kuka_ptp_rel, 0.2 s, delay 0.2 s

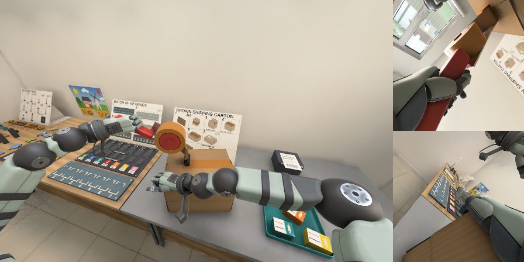R joints 104 4 83 102 26 11 -69, 386 234 134, 9 36 -93, 20 91 37, 0, tips 54 80 67, 19 68 88, 4 71 93, -11 66 89. L joints 147 100 67 116 28 -22 -159, 489 352 365, 100 -3 -8, 2 98 -21, 0, tips 48 -54 86, 17 -31 91, 4 -21 66, -6 -16 63. Torso joints 611. Base. Head 17 32. Camera 137 29 586, 81 25 -53, 30 -95 0

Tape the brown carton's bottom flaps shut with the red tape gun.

L: PTP_REL {A1 -1.11, A2 3.35, A3 0.57, A4 -2.73, A5 -0.88, A6 -4.45, A7 -1.52}
